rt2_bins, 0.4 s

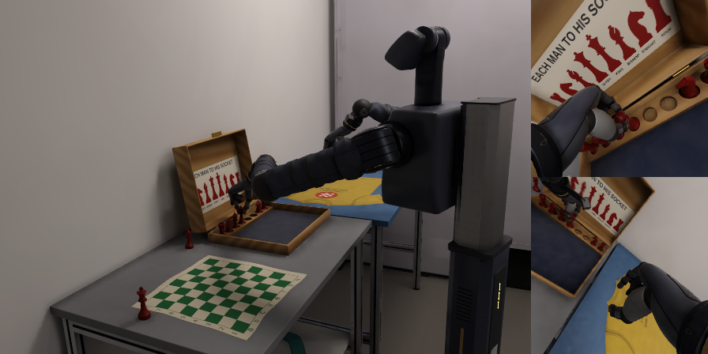R 543 -223 223, -1 1 -100, 94 34 0, 22, tips 15 21 124, 15 73 125, 6 43 74, -10 40 66, -21 39 59. L 711 133 69, 7 5 -100, -94 -32 -8, 3, tips 17 -33 124, 18 -58 126, 7 -45 63, -10 -43 56, -22 -42 51. Base. Camera -555 1191 608, 71 -67 -24, -69 -72 -4

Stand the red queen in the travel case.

0 128 128 128 128 128 128 197 128 128 128 128 128 128 128 128 128 128 128 128 128 128 128 128 128 128 128 128 128 232 126 142 131 127 113 132 128 128 128 128 128 128 128 128 128 128 128 128
